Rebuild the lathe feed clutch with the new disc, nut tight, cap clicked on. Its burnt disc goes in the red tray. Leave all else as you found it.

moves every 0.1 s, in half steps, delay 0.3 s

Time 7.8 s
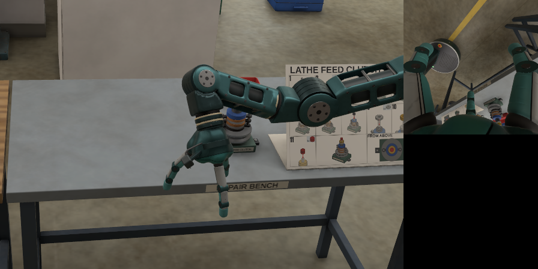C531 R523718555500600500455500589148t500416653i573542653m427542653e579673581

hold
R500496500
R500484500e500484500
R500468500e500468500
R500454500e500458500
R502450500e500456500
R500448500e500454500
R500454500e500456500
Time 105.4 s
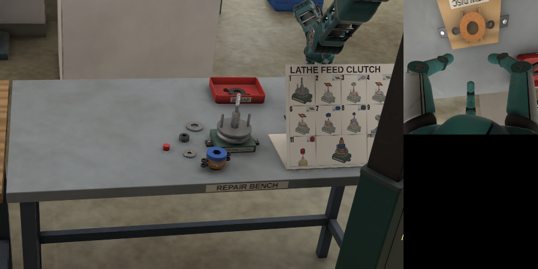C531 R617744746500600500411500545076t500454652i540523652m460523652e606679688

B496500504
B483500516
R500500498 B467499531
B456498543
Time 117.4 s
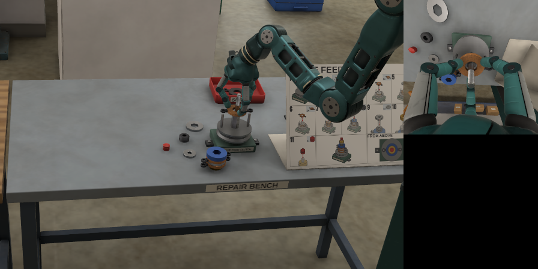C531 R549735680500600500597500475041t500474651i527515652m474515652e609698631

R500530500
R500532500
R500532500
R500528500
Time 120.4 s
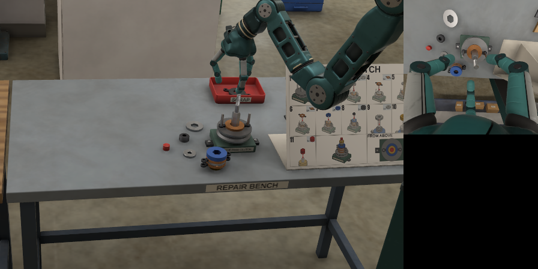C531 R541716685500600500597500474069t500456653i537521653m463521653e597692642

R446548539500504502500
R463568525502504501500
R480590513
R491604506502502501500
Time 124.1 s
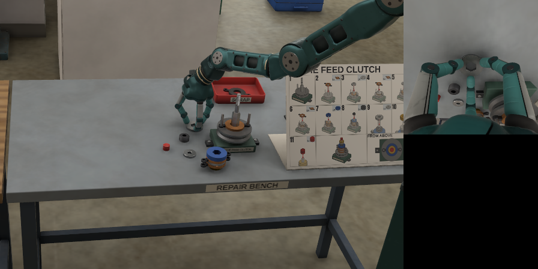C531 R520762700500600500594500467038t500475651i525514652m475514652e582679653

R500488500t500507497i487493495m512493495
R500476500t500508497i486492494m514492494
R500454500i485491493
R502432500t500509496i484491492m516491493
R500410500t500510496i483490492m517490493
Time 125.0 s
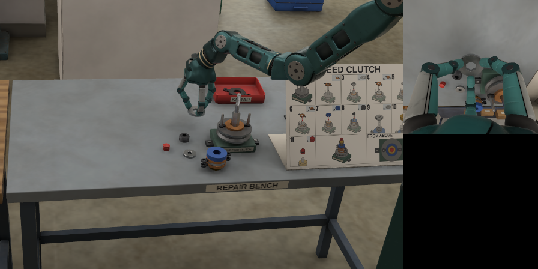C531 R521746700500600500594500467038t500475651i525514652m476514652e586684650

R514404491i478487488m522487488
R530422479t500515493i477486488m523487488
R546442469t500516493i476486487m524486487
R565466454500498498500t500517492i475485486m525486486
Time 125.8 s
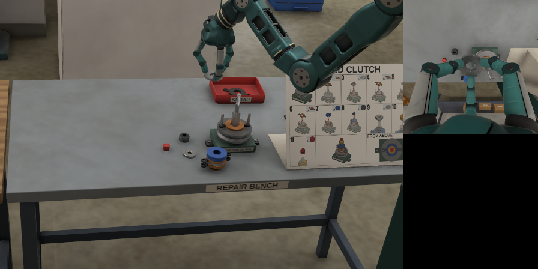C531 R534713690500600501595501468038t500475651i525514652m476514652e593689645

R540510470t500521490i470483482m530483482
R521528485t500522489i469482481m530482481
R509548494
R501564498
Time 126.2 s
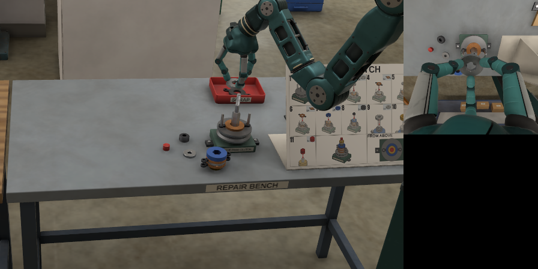C531 R547714681500600501595500468038t500475651i525514652m476514652e602695637

R500570500
R500564500
R500548500
R500524500
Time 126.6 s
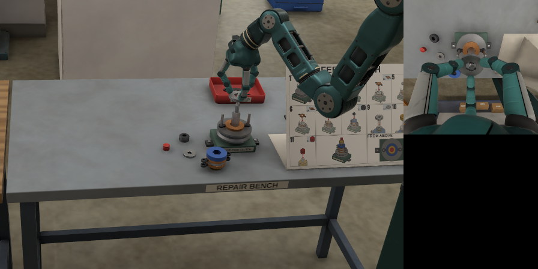C531 R549726680501600500595499468038t500475651i525514652m476514652e607697633

R500508500
hold
hold
R501500498500496500500
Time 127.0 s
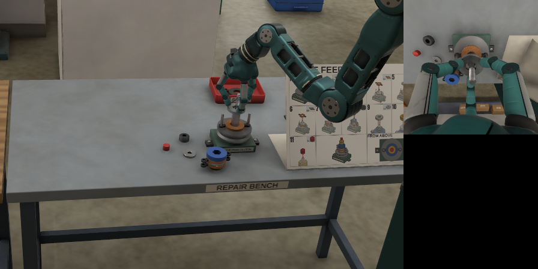C531 R548733680500600500595500468038t500475651i525514652m476514652e609698631

R501500498500494500500
R502500500500494500500
R502502501500496500500
R502508500
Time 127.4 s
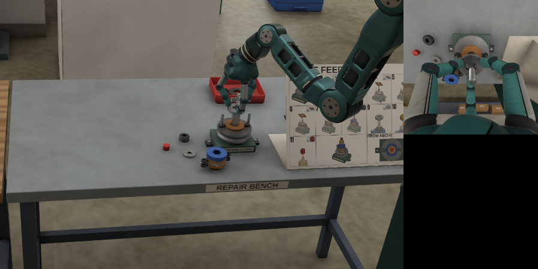C531 R549733680500600500595500470038t500475651i525514652m476514652e609698631

R502516500500498500500
R502520500
R500522500
R500530498
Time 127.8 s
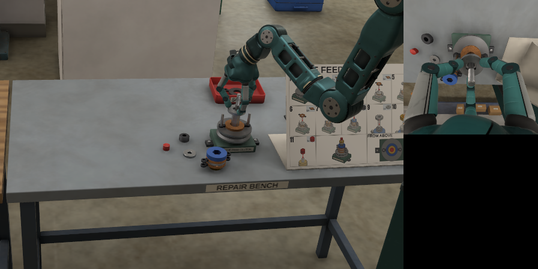C531 R549735680501600500596500472038t500475651i525514652m476514652e610698630

R500534498
R500534500
R500530500
R500518498
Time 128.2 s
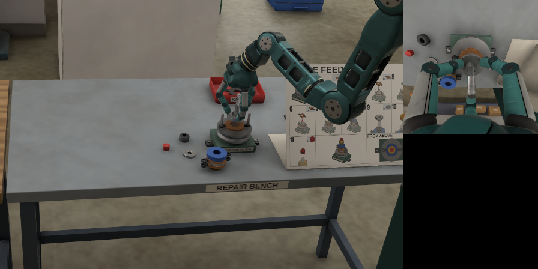C531 R549741680500600500596500473038t500475651i525514652m476514652e611699629

hold
hold
hold
Rt500514493i477487487m522487487
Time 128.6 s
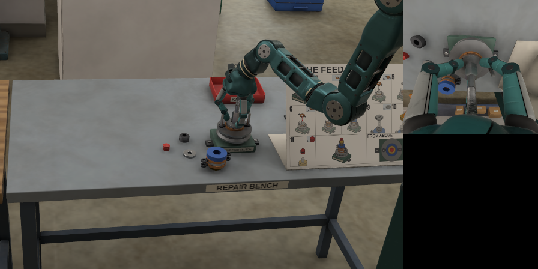C531 R549745680500600500596500473038t500475651i525514652m476514652e611699629

Rt500498499i495497497m504497497
Rt500486501i509505500m491505500
R500500500t500483502i511506501m489507501
R500500500t500487502i512507501m488507502
Rt500496501i505503501m494503501
Ri501501500
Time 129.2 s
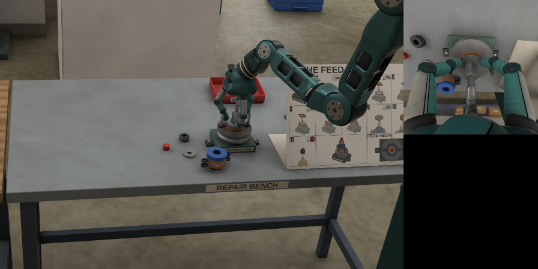C531 R549745680500600500596500473054t500464652i530518652m470517652e611699629

R500496502t500498500i502501500m498501500
R500478500t500494500i505503500m495503500
R500454500
R500426500i503502500
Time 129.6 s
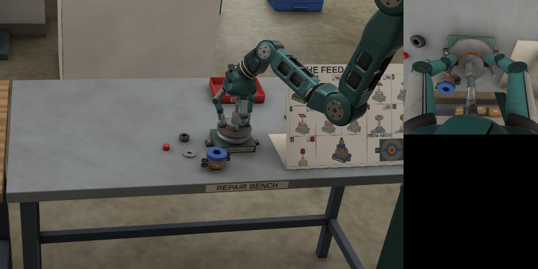C531 R549745680500600500596500473066t500459653i536521653m464521653e611699628

R500406500
R500402500
R500414498
R494438491498498500500
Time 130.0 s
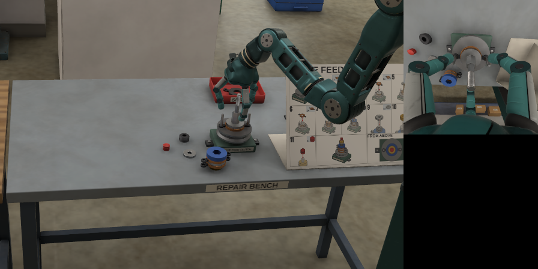C531 R549731680500600501596500473076t500454653i540523653m460523653e609698631

R488462476498496500500
R478484450500490498500
R468496425500486498500
R460502409500482500500
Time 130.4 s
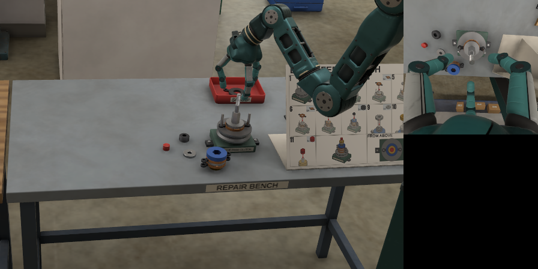C531 R548718678499600500596501473076t500454653i540523653m460523653e605696635

R458508401500480500500
R461522411498480500500
R469542429498482500500
R478568452498486500500
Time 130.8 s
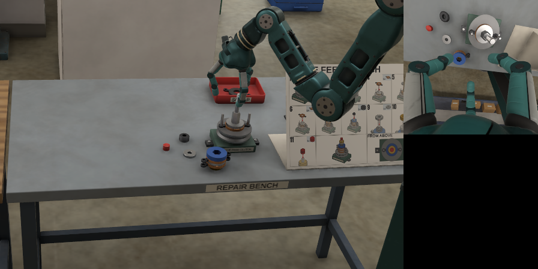C531 R541717660500600501599500486076t500454653i540523653m460523653e604697628

R487588472498488500500
R495600487500490502500
R499602496500490502500
R502582500
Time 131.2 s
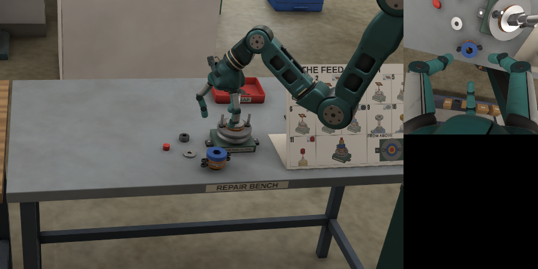C531 R536730649501600500600499497076t500454653i540523653m460523653e608699623

R502558501500496502500
R500530502
R500510502
hold
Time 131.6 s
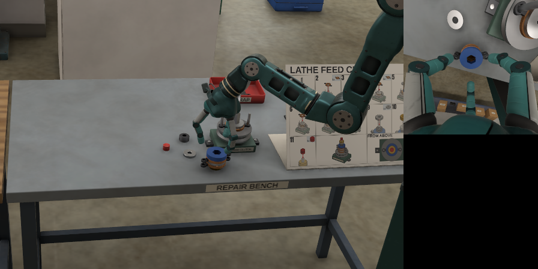C531 R535747648500600500600500502076t500454653i540523653m460523653e612700621

hold
R500516502
R499534502
R499546502
R499548502
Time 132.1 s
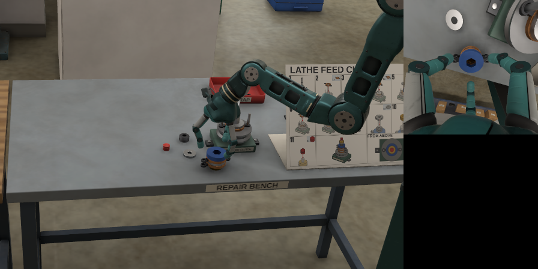C531 R535748648500600501600500502076t500454653i540523653m460523653e613700621

R500546500
R500538500
R500522500
hold
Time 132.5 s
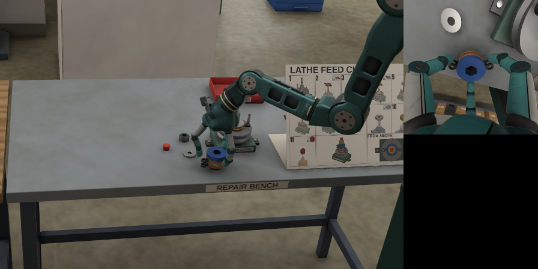C531 R535758648500600500600500502076t500454653i540523653m460523653e613700621

hold
Rt500503500i497498500m503498500
Rt500505500i495497500m505497500
Rt500506500
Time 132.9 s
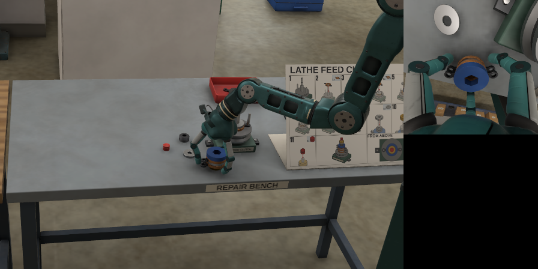C531 R535762648500600501600500502076t500454653i540523653m460523653e613700621

Rt500506500i495497500m505497500
Rt500506500i495497500m505497500
Rt500506500i495497500m505497500
Rt500506500i495497500m505497500
Rt500506500i495497500m502499500
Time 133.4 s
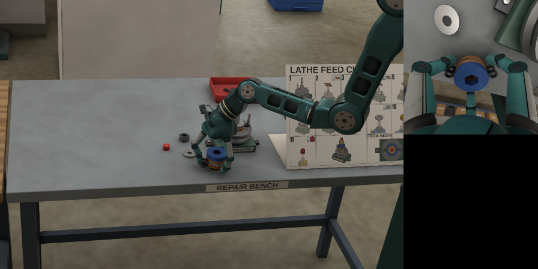C531 R535762648500600501600500502063t500461653i535520653m466520653e613700621

Rt500508498i491495497m509495497
Rt500520492i475485488m526485488
Rt500532484i461478476m539477476
Rt500534482i459477473m542476473
Rt500532484
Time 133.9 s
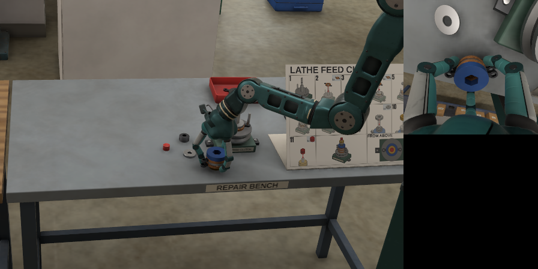C531 R535762648500600501600500502053t500466653i531518653m469518653e613700621

hold
hold
hold
hold
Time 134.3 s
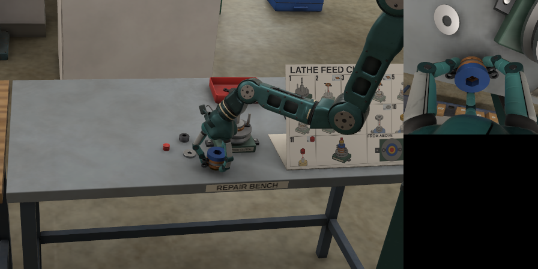C531 R535762648500600500600500502050t500469652i529517652m469518652e613700621

R500496500
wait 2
Ri459478474m542477473
Ri459478474m542477473
R500494500i459478474m542477473
R502476500500502500500i459478474m542477473
R502454500i459478474m542477473
R500426500500504500500i459479474m542477473
R500404500500506500500i459479474m542477473
R500390500500508500500i459479474m542477473
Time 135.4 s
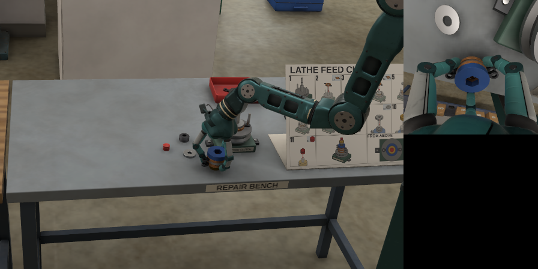C531 R535761648500600500600500502050t500469652i529517652m469518652e613700621

R500388500500508498500i459479474m542477473
R501390506500510498500i458479474m543477473
R505396513498510499500i458479474m543477473
R513412530498512499500t500530485i458479474m543477473
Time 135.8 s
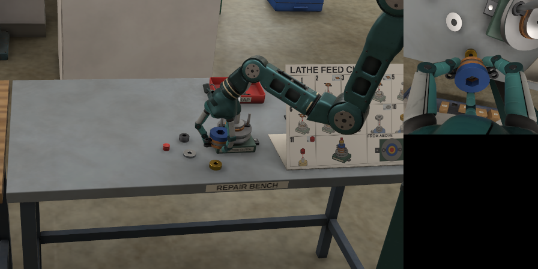C531 R535740648499600501600501497050t500469652i530517652m469518652e611700622

R520432549500516498500i458480474m543477473
R529458573500520500500i458480474m543478473
R538476590500522500500i458480474m543478473
R541490595500522498500i458480474m543478473
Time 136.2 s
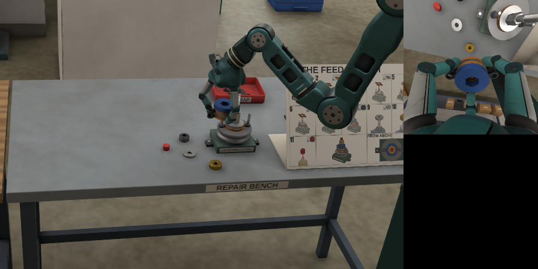C531 R537722651500600500600500491050t500469652i529517652m469518652e605698625

R538496592501520498500i458480474m543478473
R531500573502518500500i458480474m543478473
R522506550502512500500i458480474m543478473
R512522526502506500500i458481474m543478473
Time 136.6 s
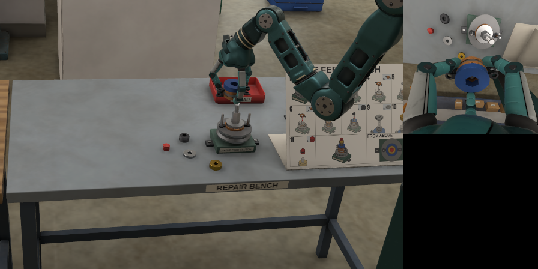C531 R543716668500600499597500476050t500469652i529517652m469518652e603697631

R504542509i458481474m543478473
R502562500i458481474m543478473
R500572498500500500500i458481474m543478473
R500564500i458481474m543478473
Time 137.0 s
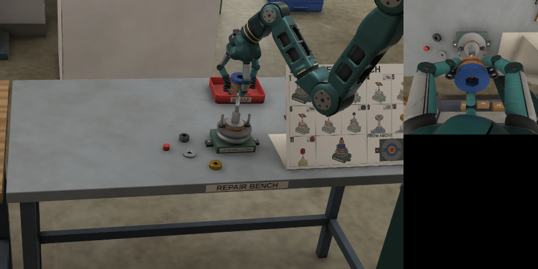C531 R548720680500600500594500466050t500469652i529517652m469518652e605697634

R500548500i458481473m544478472
R500524500i458481473m544478472
Ri458481474m543478473
Ri458481474m543479473
